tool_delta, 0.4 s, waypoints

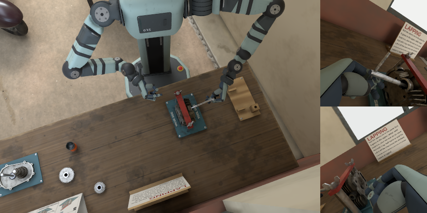R -27 1234 458, 97 17 -16, -16 1 -99, 0, tips 17 37 67, 15 40 104, 5 37 62, -8 34 55. L 197 1228 425, -91 29 -29, -37 -28 88, 0, tips 12 -52 97, 18 -35 103, 4 -24 94, -9 -37 46. Base. Camera 1335, -2 95 31, 100 2 0

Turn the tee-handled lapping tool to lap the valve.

R499502501500500500500t500500500i500499500m500500500r500500500 L504488494502500562500t506481485i496514491m500501499r500500501 B500500500
